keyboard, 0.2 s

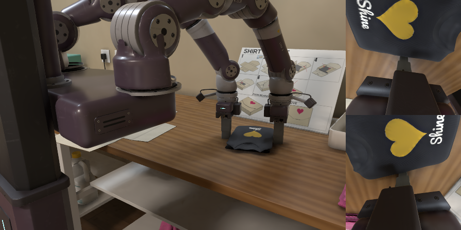R 321 385 933, 1 100 0, 39 0 92, 0. L 164 384 991, -1 100 1, -38 0 -92, 0. Base. Camera 397, -1 29 96, 100 4 0

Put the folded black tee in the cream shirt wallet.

R> d1 r10 q1 j1 L> a1 r9 s1 q1 l1
